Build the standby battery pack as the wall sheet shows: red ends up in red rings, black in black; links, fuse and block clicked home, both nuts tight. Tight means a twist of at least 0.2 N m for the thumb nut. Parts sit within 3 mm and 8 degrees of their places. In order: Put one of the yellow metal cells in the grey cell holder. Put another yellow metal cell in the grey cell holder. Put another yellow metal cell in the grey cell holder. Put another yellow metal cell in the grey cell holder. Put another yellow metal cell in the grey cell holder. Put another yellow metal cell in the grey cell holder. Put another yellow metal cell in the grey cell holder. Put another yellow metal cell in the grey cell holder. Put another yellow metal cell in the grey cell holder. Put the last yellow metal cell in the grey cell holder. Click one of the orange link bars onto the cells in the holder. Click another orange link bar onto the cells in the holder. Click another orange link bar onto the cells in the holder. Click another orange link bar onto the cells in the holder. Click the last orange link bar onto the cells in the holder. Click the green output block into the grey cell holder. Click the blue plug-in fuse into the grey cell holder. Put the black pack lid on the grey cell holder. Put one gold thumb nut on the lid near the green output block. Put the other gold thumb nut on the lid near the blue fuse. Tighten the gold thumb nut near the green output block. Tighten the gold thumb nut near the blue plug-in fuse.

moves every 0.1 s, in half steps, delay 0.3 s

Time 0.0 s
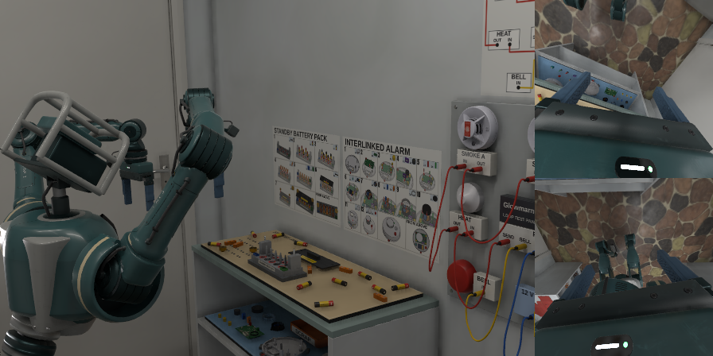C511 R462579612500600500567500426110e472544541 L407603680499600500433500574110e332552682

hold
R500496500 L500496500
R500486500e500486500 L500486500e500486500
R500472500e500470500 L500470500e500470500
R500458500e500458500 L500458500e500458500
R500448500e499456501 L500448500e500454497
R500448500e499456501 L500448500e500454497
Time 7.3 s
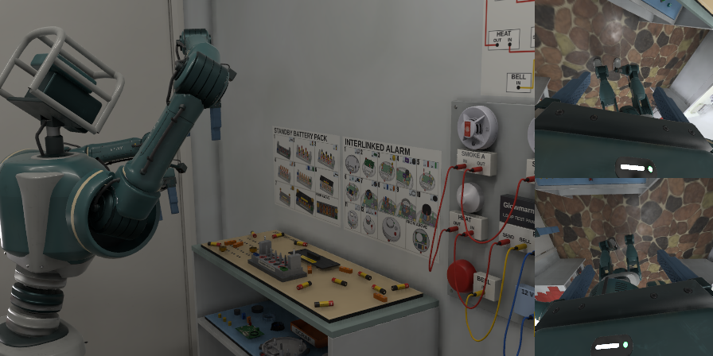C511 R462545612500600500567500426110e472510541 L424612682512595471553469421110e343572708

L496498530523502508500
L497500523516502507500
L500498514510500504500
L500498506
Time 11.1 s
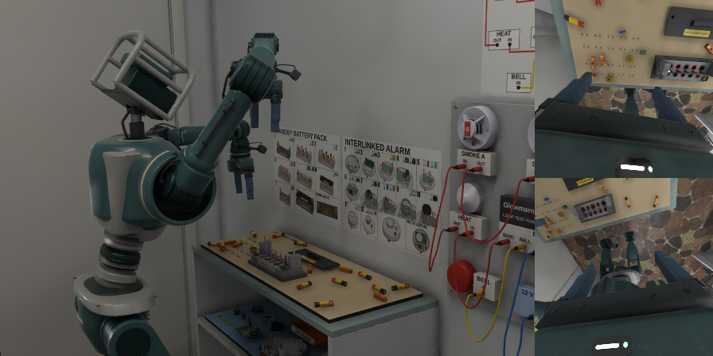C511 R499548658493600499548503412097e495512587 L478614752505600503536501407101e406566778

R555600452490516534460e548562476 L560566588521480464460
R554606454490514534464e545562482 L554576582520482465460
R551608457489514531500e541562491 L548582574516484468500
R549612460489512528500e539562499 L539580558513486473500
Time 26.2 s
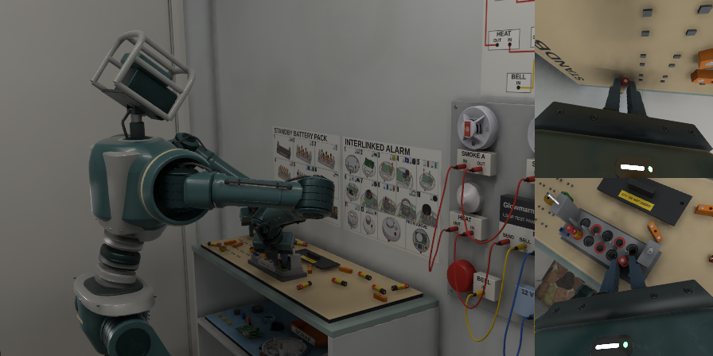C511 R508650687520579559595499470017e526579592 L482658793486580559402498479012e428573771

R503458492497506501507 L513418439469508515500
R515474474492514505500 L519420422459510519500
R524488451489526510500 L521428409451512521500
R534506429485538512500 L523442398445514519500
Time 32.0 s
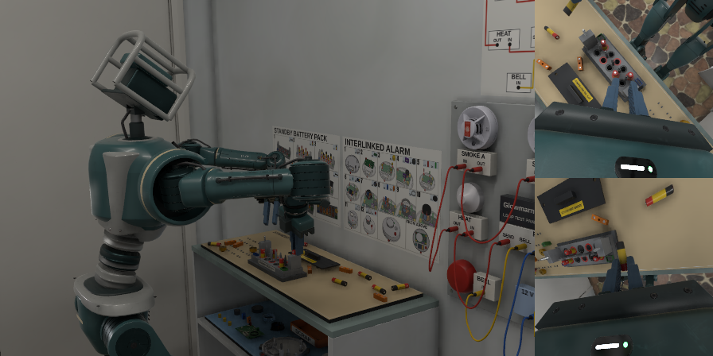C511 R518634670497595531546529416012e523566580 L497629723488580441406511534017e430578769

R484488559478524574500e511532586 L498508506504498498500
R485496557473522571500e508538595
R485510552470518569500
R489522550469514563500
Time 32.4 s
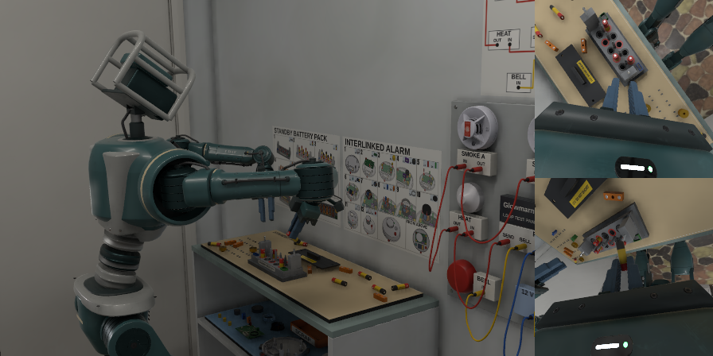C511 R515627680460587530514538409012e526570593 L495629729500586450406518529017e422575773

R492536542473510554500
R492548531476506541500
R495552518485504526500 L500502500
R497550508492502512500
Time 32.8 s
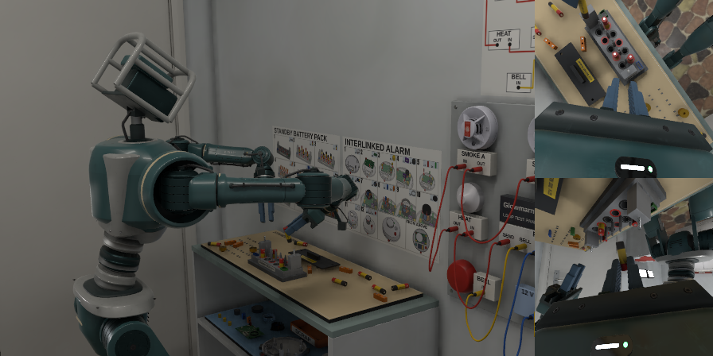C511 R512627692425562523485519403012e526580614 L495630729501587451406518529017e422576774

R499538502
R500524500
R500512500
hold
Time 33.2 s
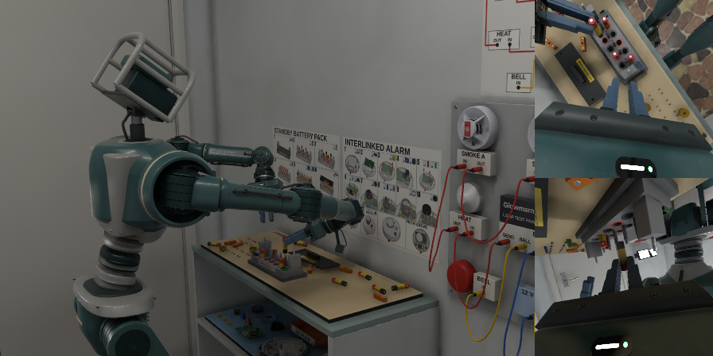C511 R511636698412544519479500402012e521592627 L495630729501587451406518529017e422576774

hold
hold
hold
R500502500
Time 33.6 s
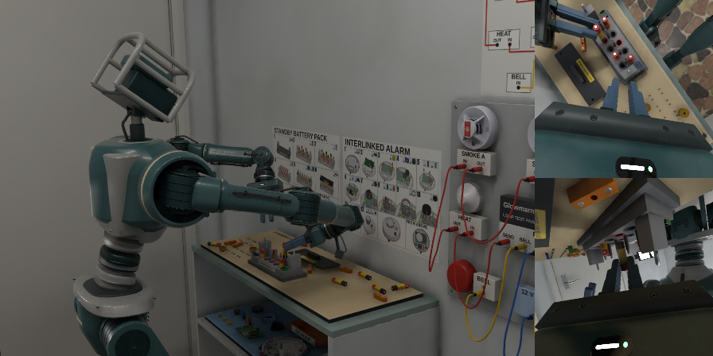C511 R511640698412544518479499402012e521593628 L495630729501587451406518529017e422576774

R498504499
R498508499
R499512497502500501500
R498514499
R500514500
R500514500
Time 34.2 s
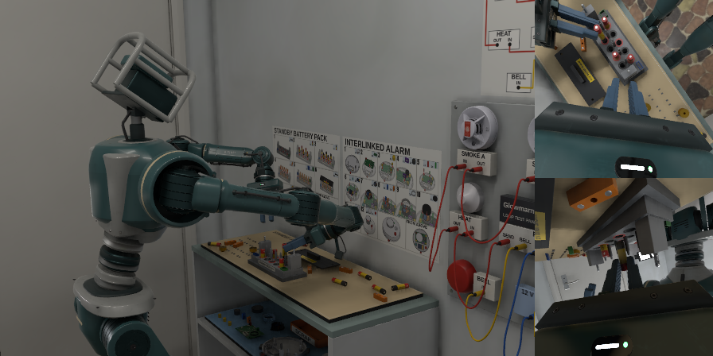C511 R511641698412544519479499402012e521594628 L495630729501587451406518529017e422576774

R500512500
R500508500
hold
hold
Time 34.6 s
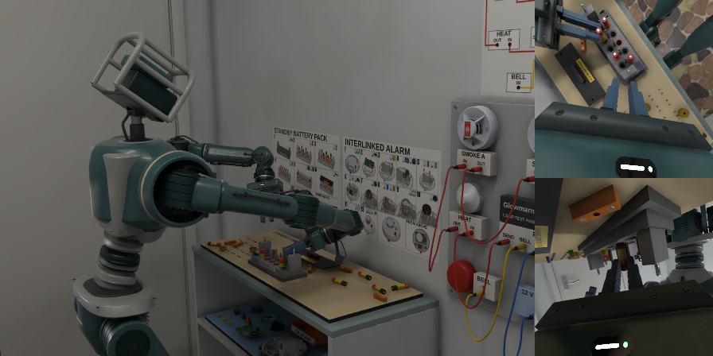C511 R511644697412543519479500402012e520596629 L495630729501587451406518529017e422576774

hold
R500508500
R500516500
R500518500
R500514500
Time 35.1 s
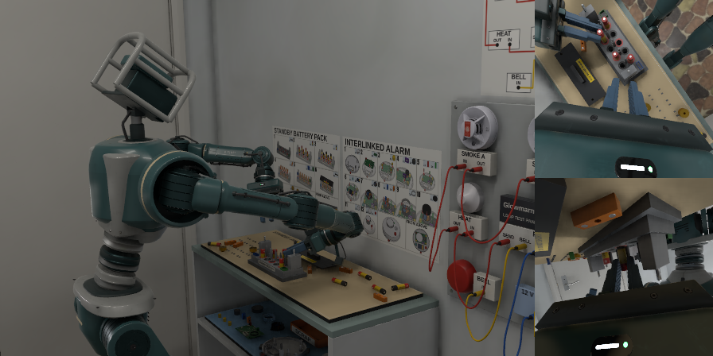C511 R511645697412543519479500402012e519596629 L495630729501587451406518529017e422576774

R500508500
R500504500500500500510
R500502500500500500505
hold
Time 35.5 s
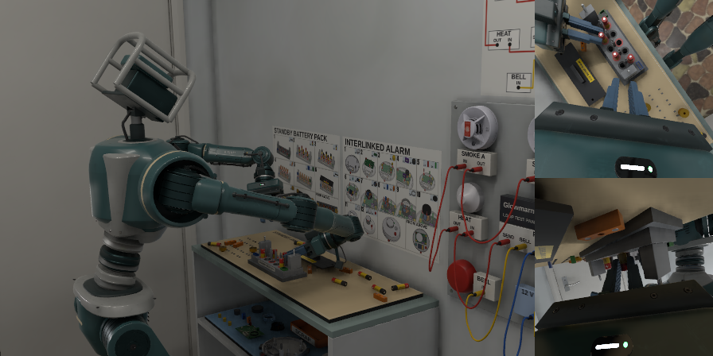C511 R511648697412543519479500402012e518598630 L495630729501587451406518529017e422576774

hold
R500498500 L502500501
R500490500 L504500505500494500500
R500476500 L510502511499486502507
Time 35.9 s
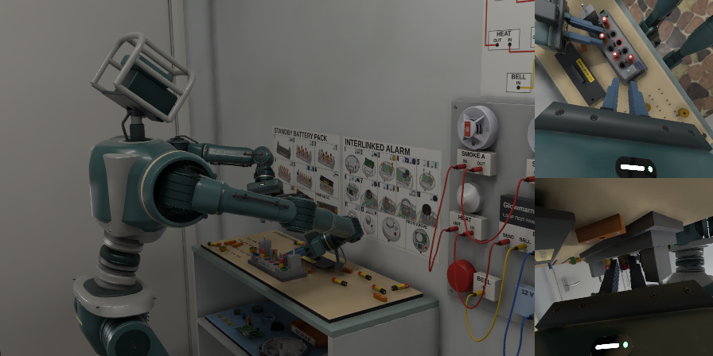C511 R511649697412543519479500402018e518598631 L495630729501587451406518529017e422576774

R500454500 L518504524497474501500
R503438499498500499500 L527506536496460502500
R512436493490500494500 L539512551493446503500
R522444484482498488507 L549518560489434502500
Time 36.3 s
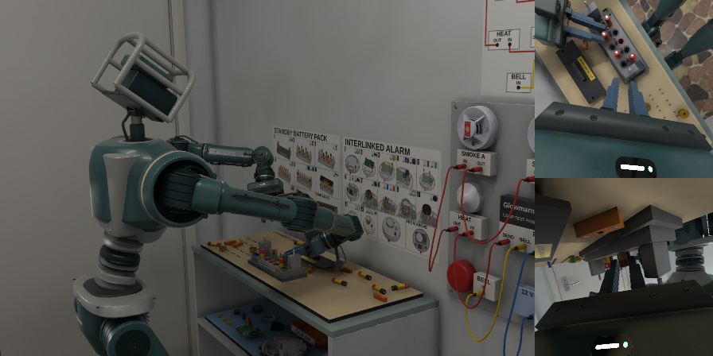C511 R510647697412543519479500402017e519597629 L496630730503587451405517525020e421576774

R539460468465500477500 L554524568484428502500
R557474456452502467500 L554528571480426501500
R571486446444504457500e502430511 L553536570477428502500
R577496440442506453500e497436515 L549542567476432501500
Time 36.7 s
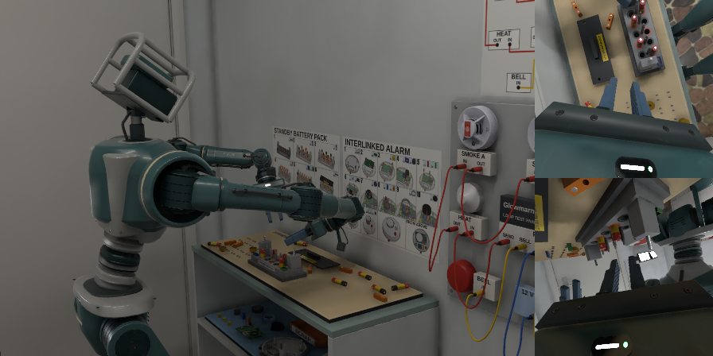C511 R512636696413547517479496402017e522589626 L502632738516585451401516495024e419578775

R581504438444510450500e496442517 L544548557477444499500
R584510440448512445500e494452513 L535550546478454498500
R585514438452514441500 L525548531484466499500
R584516440456516439500 L516542522489478498500
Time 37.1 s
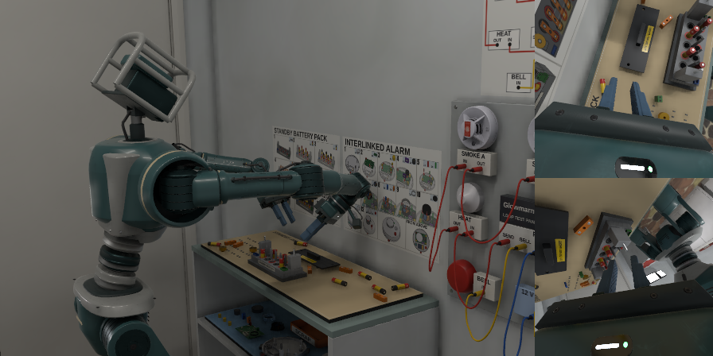C511 R526631685431572495470466411024e523575627 L515640754543578455421508440024e417583775

R584522440460518436500 L510532511494488498500
R583526442464518434500 L506524506496494500500
R582530443468518434500e499492490
R578536446475516436500e505512482 L500504500500498500500
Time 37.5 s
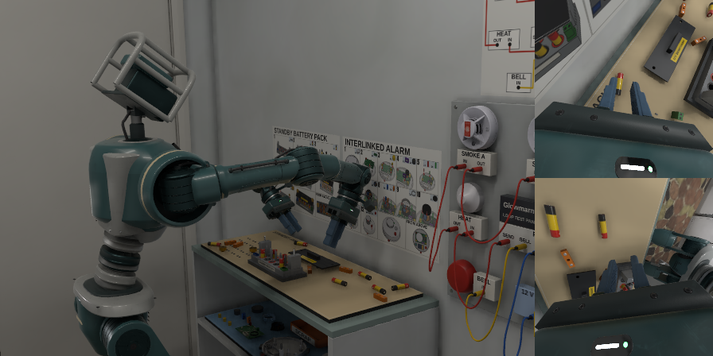C511 R544633672463589472445455430024e522566628 L520649761554573458439500421024e419590773

R569542452483514441500e511530479
R558544461488512449500e508534484
R543542470492508461500e506532494
R529540481495506471500e503530495
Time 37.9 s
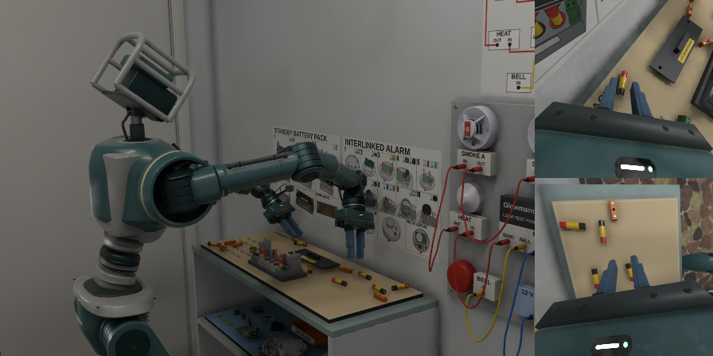C511 R561639660500588453419473448024e523565627 L521653762556572458441498419024e419592772

R518532488497502482500e504528498
R509522494498502489500
R502510497
hold
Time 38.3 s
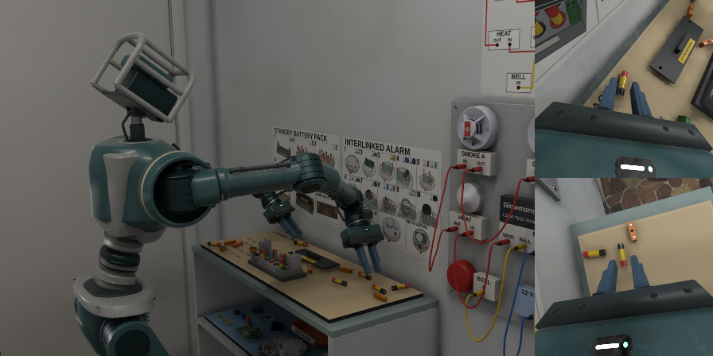C511 R570647654521582447411493455024e524572625 L521653762556572459442499419024e419592772

hold
R500500500
hold
hold
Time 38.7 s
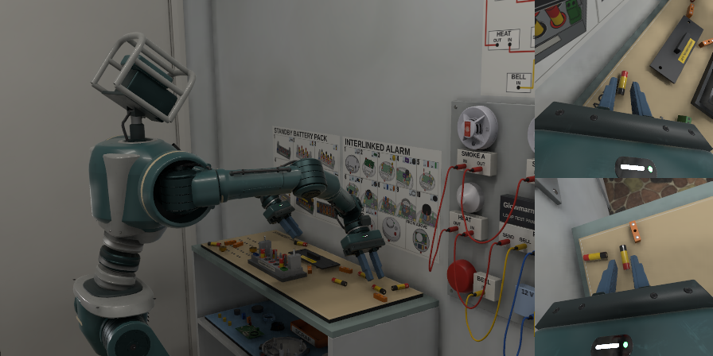C511 R571651653526580445410499456024e524574625 L521652762556572459442499419024e419592772

R499508497
R500516496
R502524494
R500524496
R499520497
R500514500
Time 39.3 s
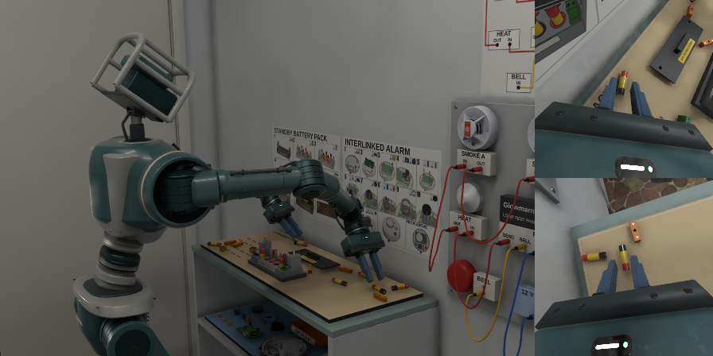C511 R571652652526580445410499456024e524575625 L521653762556572459442499419024e419592772

R500510500
R500506500500500500475
hold
hold
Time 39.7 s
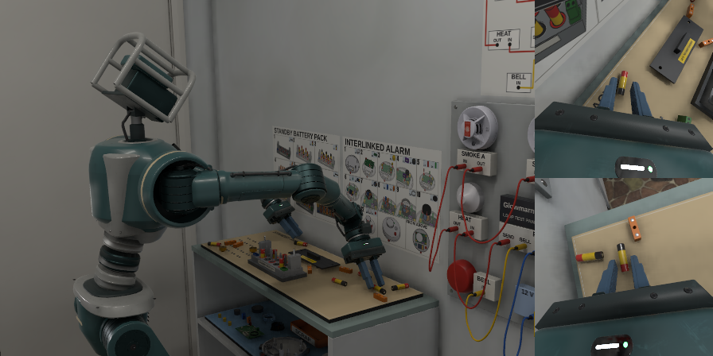C511 R572656652526580445410499456024e524578625 L521653762556572459442499419024e419592772

hold
R499498502
R499490502
R497478501501500498500
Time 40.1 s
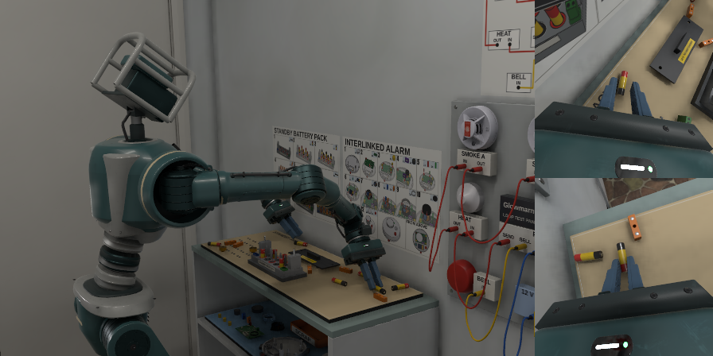C511 R572657652526580445410499456013e524578625 L521653762556572459442499419024e419592772

R481462497506504494500
R459452497512508489500
R435442505520514480500
R418440514527520472500
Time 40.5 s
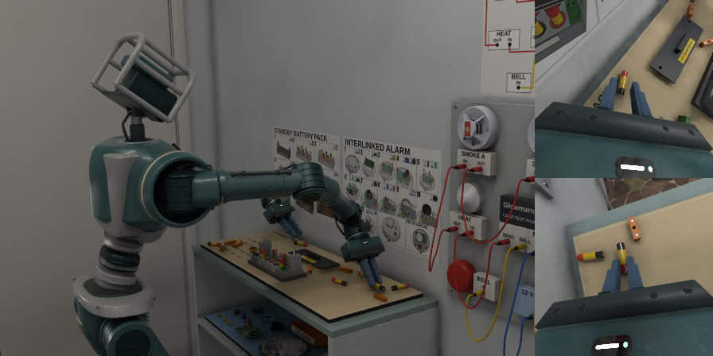C511 R571654652526580446410500456012e524576625 L521653762556572459442499419024e419592772

R407444523535524468500
R403452533543528466500
R403460540548532467500
R404466545552534467500e495474497
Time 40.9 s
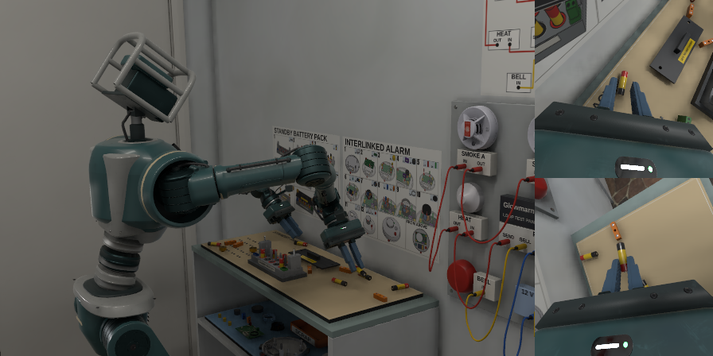C511 R557643653535583456408522468012e526564614 L521653762556572458442499419024e419592772

R405474551556534469500e495482511
R406480554558532473500
R409486556562532478500
R412490560565532480500
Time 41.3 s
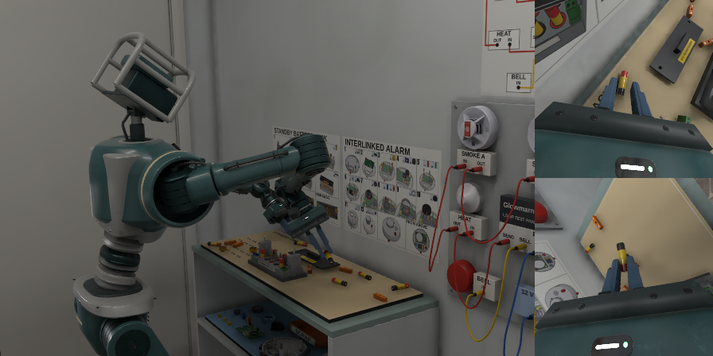C511 R537635662549584477414550501012e525557609 L521652762556572458442499419024e419592772

R414494563567532484500
R417498566568532487500
R423506567569530492500e488544573
R432512568569528497500e485552571
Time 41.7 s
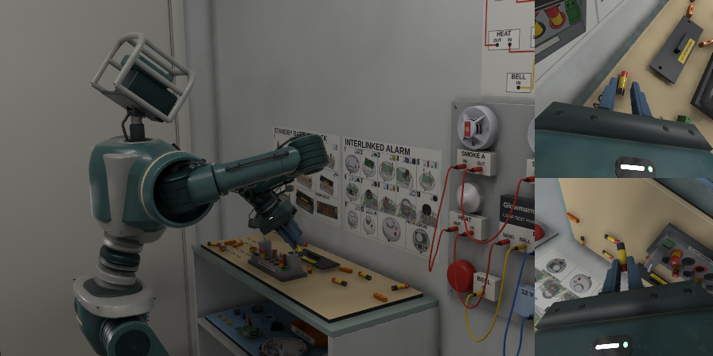C511 R518632674560580502428554543012e524558615 L521652762556572459442499419024e419592772

R446518565564522501500e479546565
R461524561557518501500e478530560
R477528550542512501500e480526546
R493526541531508503500e488530526
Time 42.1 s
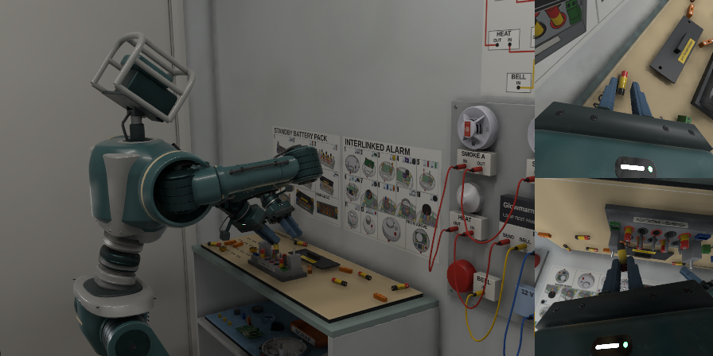C511 R503633688567569525443527577012e522567630 L521652762556572459442499419024e419592772

R502522527519506503500
R505516515511504502500
R503510507
hold
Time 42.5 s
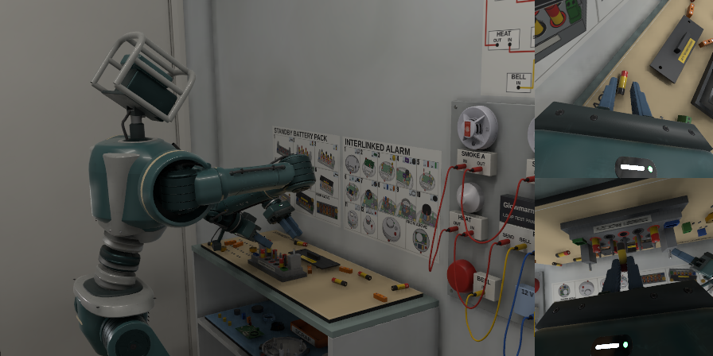C511 R499638697569561538449505586012e518573639 L521653762556572459442499419024e419592772

hold
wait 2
R505504503501500498500 L501508498500502500500
R508510505 L501518498501504498500
R507514504 L501524498
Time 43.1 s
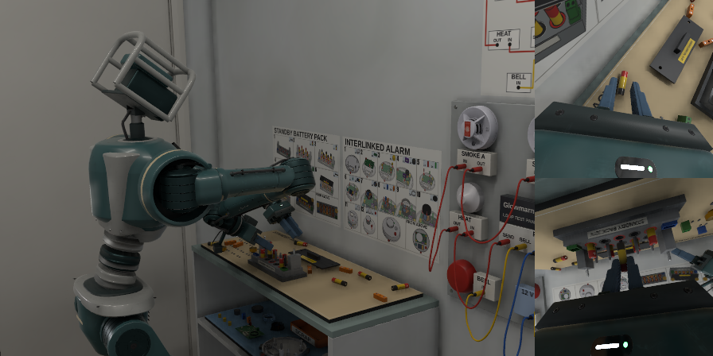C511 R500640699570560539450501587012e518576640 L521653762556572459442499419024e419592772

R505514503498498499500 L501526498500502500500
R502514501 L501522498
R502514501 L500518500
R500514500 L499510502
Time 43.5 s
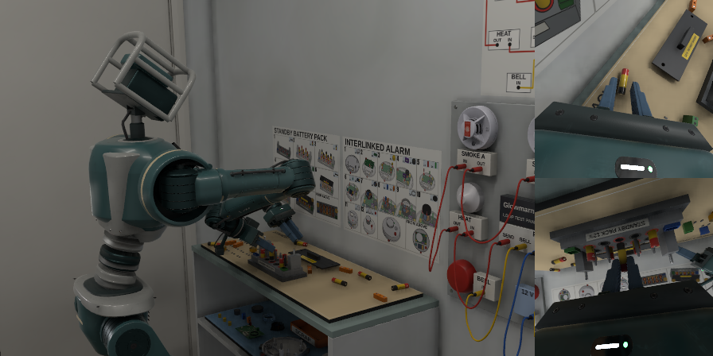C511 R501642700570559540450501587012e518577640 L521656762556571458440499420024e420594772

R500512500 L500504500
R501508498
hold
hold
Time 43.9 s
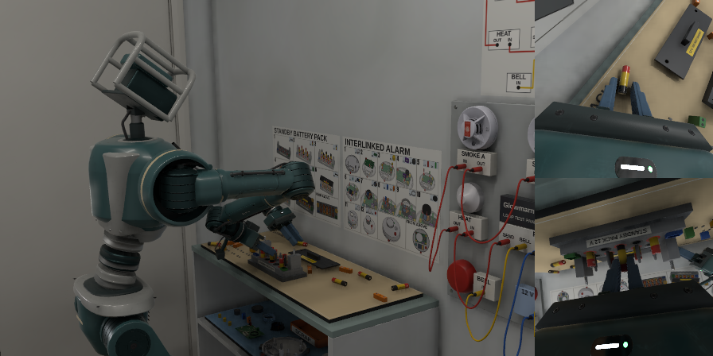C511 R501645700570559540450501586012e517578640 L521659761556571457440499420024e421596770

hold
R500510500
R500518500
R500518500
R502512501
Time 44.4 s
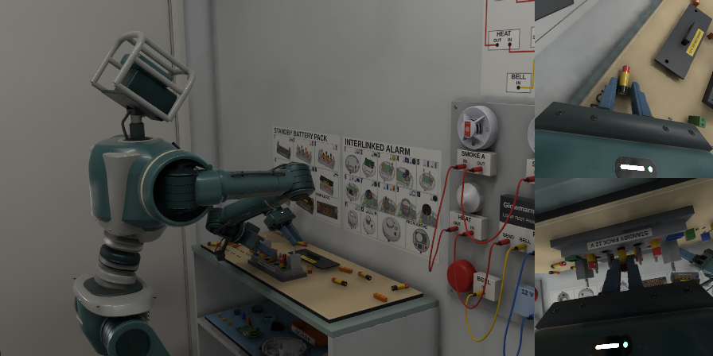C511 R501646700570559540450501586012e517579640 L521659761556571457440499420024e421596770

R502508501
R500504500500502500510 L500502500502500501475
R500502500500502500505
R500502500500500500500
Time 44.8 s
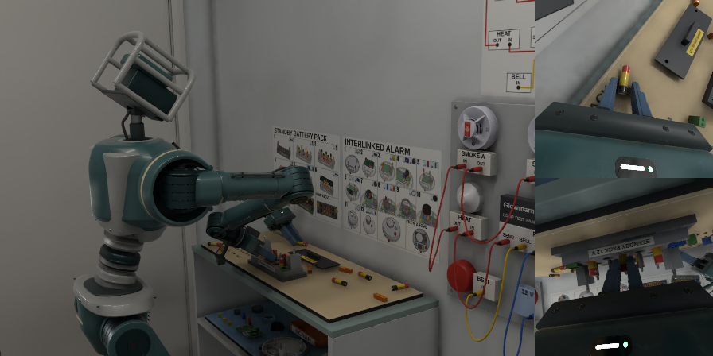C511 R501649700570559540450501586012e517581641 L521659761556571457440499420024e421596770

hold
R500498500
R500490500 L498494499
R502480501e503482499 L493482493
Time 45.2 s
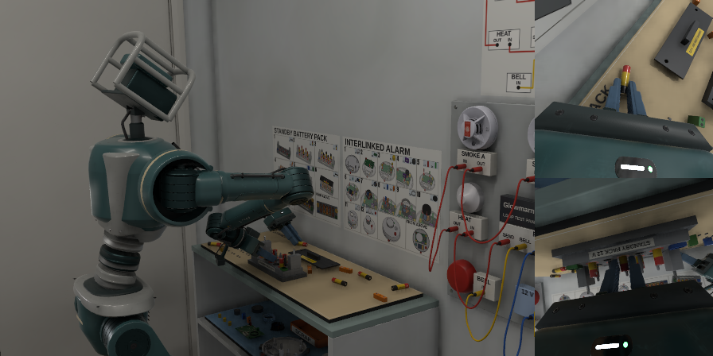C511 R501650700570559539450501587017e517582641 L521659761555572458440499420013e421595770

R499462502e503470499 L486460481e475470520
R499446502 L477442469
R501444498 L467426452498502499500
R509454494500500500507 L457422434501502498500
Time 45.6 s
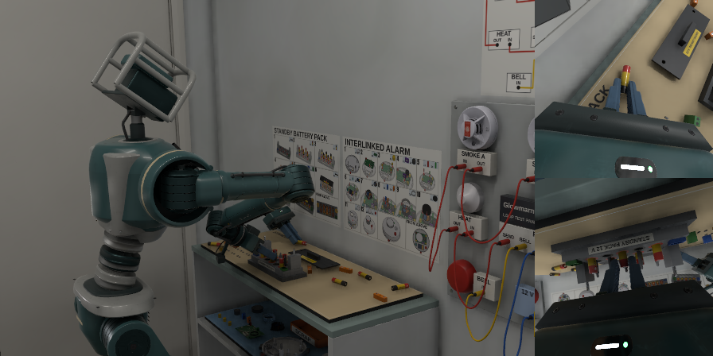C511 R502647700570559539450501587017e517580641 L520657760555572458440499420012e420595771

R527464484500502500500 L454426420514508493500
R549472472499502502500 L454434413529516488500
R574480459498504503500e527466422 L455450414547524485500
R592486450500504504500e529462400 L459462419560532484500
